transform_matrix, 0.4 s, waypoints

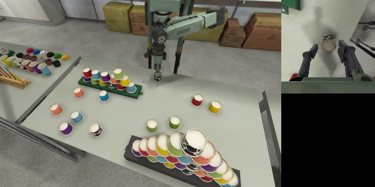R 570 57 894, 0 0 -100, -97 -26 0, 62. Base. Camera 1234 217 1517, -57 -26 -78, -33 94 -7
matrix: 0.261 -0.965 0.004 0.570 -0.965 -0.261 -0.001 0.057 0.002 -0.004 -1.000 0.894; gripper: 0.062
base: 0.000 0.000 0.000

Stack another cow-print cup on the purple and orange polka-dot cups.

matrix: 0.251 -0.968 0.004 0.569 -0.968 -0.251 -0.001 0.051 0.002 -0.004 -1.000 0.878
